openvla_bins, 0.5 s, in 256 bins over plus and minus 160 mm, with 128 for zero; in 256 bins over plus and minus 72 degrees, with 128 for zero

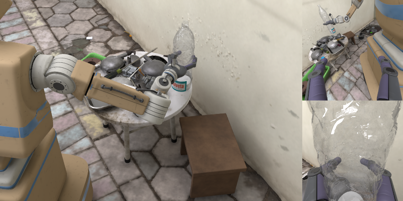R 153 -192 1532, 49 -60 63, 87 33 -37, 48, tips 0 -37 145, 0 27 144. L -607 -102 1384, 88 44 19, -27 78 -56, 126, tips 0 75 146, 0 -74 147. Camera 1112, -1 -73 -68

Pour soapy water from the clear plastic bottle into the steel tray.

125 114 112 128 128 128 67 128 128 128 128 128 128 128 128 128 128 128 128 255 128 128 128 128 128 128
